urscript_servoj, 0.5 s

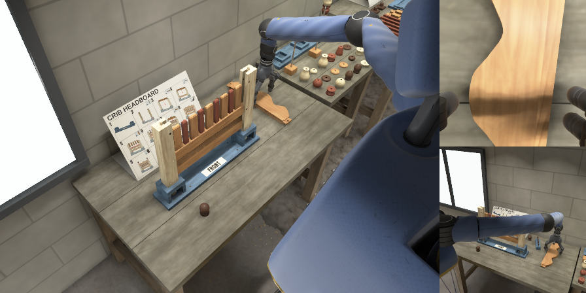R joints 84 37 -112 54 -66 13 11, 938 -481 750, -1 5 -100, -15 99 5, 113, tips 0 -69 177, 15 67 178, -15 67 178. Torso joints 728. Base. Camera -90 494 1889, 55 -39 -74, -57 -82 1
servoj([1.4712, 0.6399, -1.9532, 0.9339, -1.1504, 0.2305, 0.1985])
rq_move(66)
set_thumb([0.000, -0.069, 0.177])
set_index([0.015, 0.067, 0.178])
set_middle([-0.015, 0.067, 0.178])
set_torso([0.728])
set_base([0.000, 0.000, 0.0000])

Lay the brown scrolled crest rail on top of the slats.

servoj([1.4440, 0.6312, -1.9512, 0.9112, -1.1285, 0.2270, 0.1912])
set_thumb([0.000, -0.068, 0.177])
set_middle([-0.015, 0.067, 0.179])
set_base([0.000, 0.000, -0.0002])
